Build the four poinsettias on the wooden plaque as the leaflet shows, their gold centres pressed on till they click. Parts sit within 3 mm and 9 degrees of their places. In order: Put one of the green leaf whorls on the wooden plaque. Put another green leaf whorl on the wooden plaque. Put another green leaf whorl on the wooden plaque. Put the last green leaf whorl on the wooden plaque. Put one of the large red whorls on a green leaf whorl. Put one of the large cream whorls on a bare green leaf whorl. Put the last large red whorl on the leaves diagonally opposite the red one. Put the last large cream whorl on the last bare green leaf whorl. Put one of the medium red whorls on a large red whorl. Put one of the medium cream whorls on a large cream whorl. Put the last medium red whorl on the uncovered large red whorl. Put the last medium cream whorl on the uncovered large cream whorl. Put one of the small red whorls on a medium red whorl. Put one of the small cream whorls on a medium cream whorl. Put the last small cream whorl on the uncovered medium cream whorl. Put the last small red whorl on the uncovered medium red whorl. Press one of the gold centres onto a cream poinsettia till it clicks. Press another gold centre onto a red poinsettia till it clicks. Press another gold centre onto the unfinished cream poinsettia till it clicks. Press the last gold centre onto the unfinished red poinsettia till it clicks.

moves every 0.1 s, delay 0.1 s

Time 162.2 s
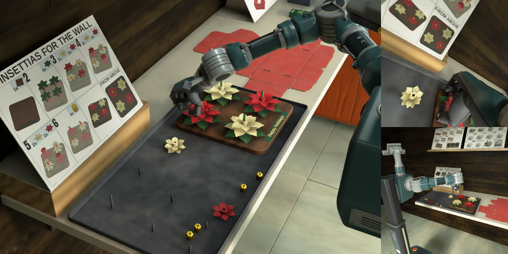C536 R493713555500600500425500566015t517526606i517568608m507543574r490540566l479539560e590637552

R486529474500489500500e480512496
R494528486500491501500e490511497
R499522495
R501515499
R500506499500500500500
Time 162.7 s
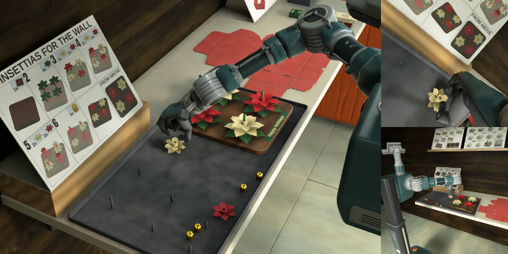C536 R487726544500600500415500552015t517526606i517568608m507543574r490540566l479539560e582642550

hold
hold
hold
R500502499500501500500
R499505499500502500500
